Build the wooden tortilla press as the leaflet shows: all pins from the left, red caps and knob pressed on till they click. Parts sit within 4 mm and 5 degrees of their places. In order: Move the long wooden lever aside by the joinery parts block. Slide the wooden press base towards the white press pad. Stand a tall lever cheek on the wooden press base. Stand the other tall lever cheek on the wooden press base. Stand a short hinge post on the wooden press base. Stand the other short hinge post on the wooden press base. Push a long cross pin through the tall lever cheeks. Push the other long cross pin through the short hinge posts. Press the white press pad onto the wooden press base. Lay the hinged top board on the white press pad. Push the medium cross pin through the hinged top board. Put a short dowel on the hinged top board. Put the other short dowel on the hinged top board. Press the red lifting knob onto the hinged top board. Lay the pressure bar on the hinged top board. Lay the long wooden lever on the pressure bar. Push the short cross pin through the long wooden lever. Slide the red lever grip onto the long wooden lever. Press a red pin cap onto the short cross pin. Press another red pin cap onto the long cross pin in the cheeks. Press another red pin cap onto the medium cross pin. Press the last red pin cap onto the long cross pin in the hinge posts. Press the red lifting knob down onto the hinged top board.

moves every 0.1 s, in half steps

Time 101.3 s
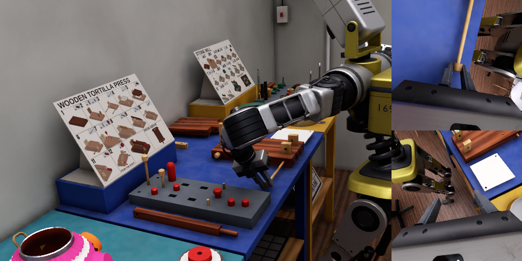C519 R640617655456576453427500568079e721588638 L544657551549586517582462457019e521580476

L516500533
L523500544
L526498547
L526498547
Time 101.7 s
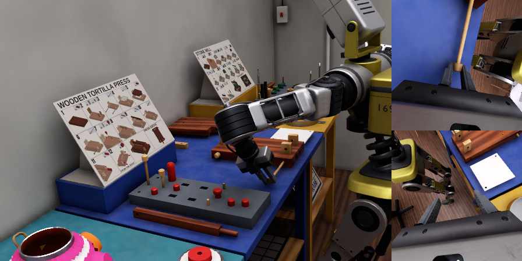C519 R640617655456576453427500568079e721588638 L549657559549586516582462457019e516579485

L526500547
L526500547
L524500548
L524500550
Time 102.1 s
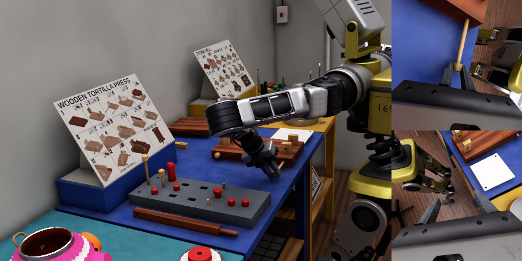C519 R640617655456576453427500568079e721588639 L554657569549586516582462457019e510579497

L526500549
L526498547
L526498547
L526500547
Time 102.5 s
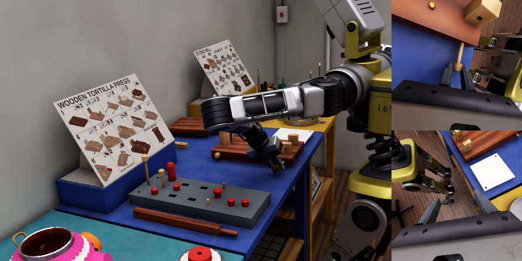C519 R640617655456576453427500568079e721588639 L560657580549586516582462457019e507580510

L523500546
L519500537e497498548
L514500525
L507500513
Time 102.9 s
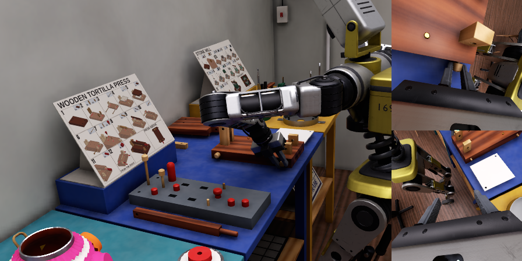C519 R640617655456576453427500568079e721587638 L564657588549586516582462457019e506580521

hold
hold
hold
L502500501500500500510
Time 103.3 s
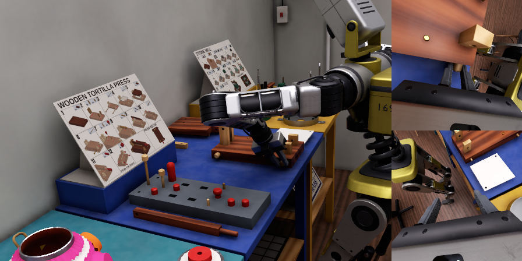C519 R640617655456576453427500568079e721588638 L564657588549586516582462457024e506580521

L502500501500500500505
L500500500
hold
hold
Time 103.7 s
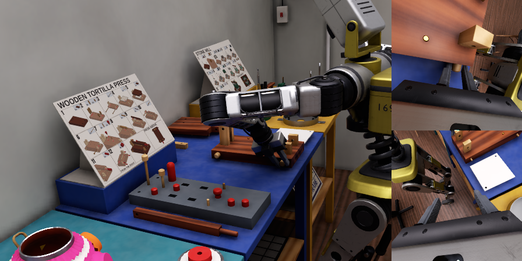C519 R640617655456576453427500568079e721588638 L564657588549586516582462457024e506580522

hold
hold
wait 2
R500500500500500500521 L485474495
L470450493502500500500
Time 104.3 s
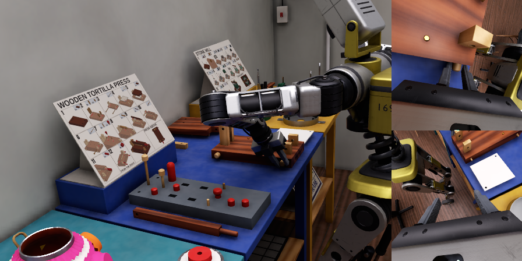C519 R640617655456576453427500568087e721588638 L563655588549586516582462457024e506579520

L464444504505508503500
L463450525506518509500
L459466555510534516500e499476549
L454482577516548523500e502482580
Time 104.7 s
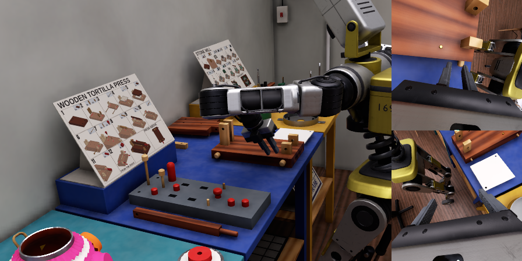C519 R640617655456576453427500569100e721588638 L555645593545588515577470444024e506574521

L453490587516554525500e507488591
L452490585514554523500
L463492570510544518500
L474494547507530513500
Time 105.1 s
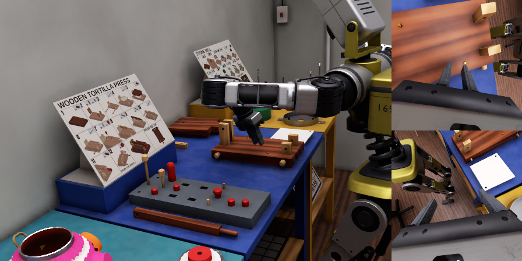C519 R640617655456576453427500568100e721588639 L545643611535593508554487417024e508573538

L487498524503514505500
L496500507502504501500
hold
hold
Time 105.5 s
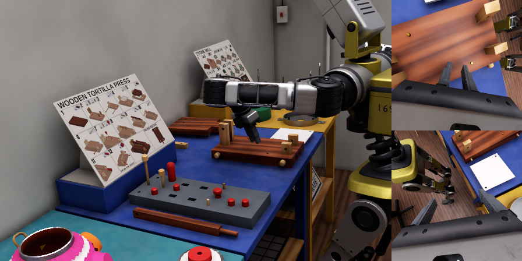C519 R640617655456576453427500568100e721588639 L544642614533594508548490413024e509573541

B500500496
B500500484
B500500468
L502500501 B500500452
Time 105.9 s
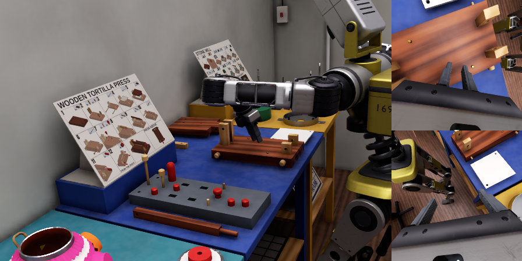C519 R645617654454576455430500572100e725588634 L546642617534594506544490411024e508573547

R502500500 B500500440
R502500500 B500500433
R502500500 B500500432
B500500435
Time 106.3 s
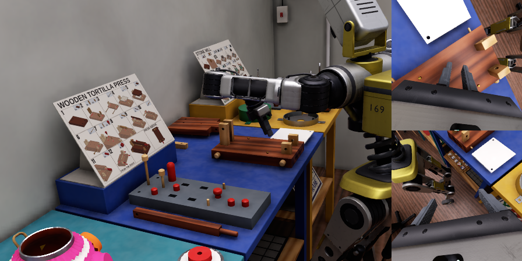C519 R664617649446576465445500584100e739588614 L560642632534594500526490404024e509573570

L500500500 B500500442
B500500454
B500500470
R498500500 B500500486
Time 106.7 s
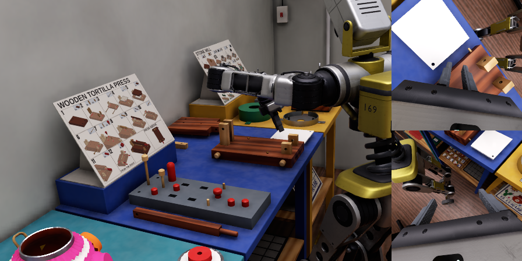C519 R677617643441576473458500591100e746588597 L572642641534594495513490401024e513573586

L498500499
R498500500
hold
hold
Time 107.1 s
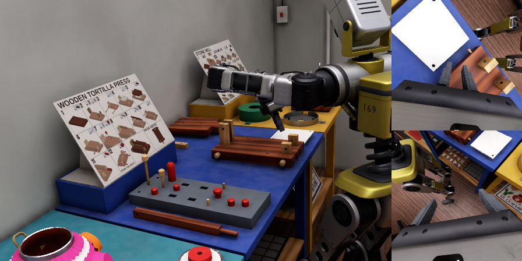C519 R677617643441576473458500591100e746588597 L572642641534594495512490401024e513573587

hold
R474510502498508492500 L495498524505514503540
R444520505496518482500 L492498551508530508540
R416530510494528475500 L486498581511546512540
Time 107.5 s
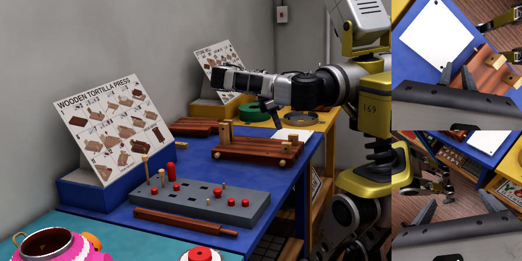C519 R669620643446581476467505594100e746586601 L571642648529595494497494400024e516574590

R398536512495534470500 L482496599514556515540
R387540510497538470500 L482498607512560518540e587502572
R385540511497542470500 L483504603510558516540
R387538510499544471500 L488518571507542511537
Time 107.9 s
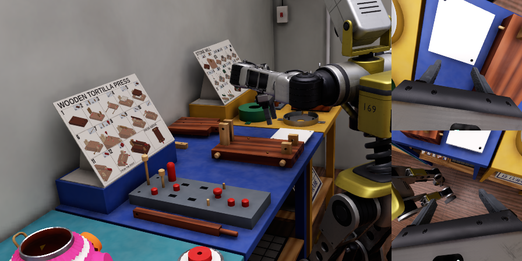C519 R646628646461591487497513599100e738578625 L568642670516598492457499410086e534576605

R385538511502544473500e389460639 L494532534505522505500
R385538511504544474500e360460630 L497524513503508503500
R386536514507544476500
R388542512507544478500
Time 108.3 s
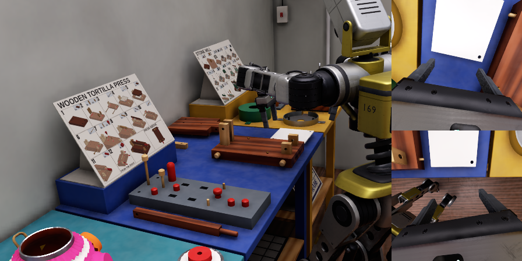C519 R621636648477597500530507595100e709570653 L567646672514599492451499413100e539579609

R396546510508542480500
R426546507507530486500
R460544505504518493500 L500500500
R485528506
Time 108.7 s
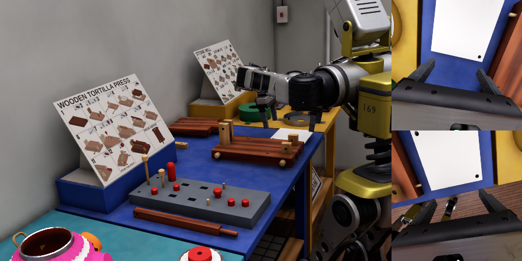C519 R608645649487599507548500588100e683571662 L567646672514599492452500413100e539579608

hold
hold
hold
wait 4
R500516500502500500500 L498518500502500500500
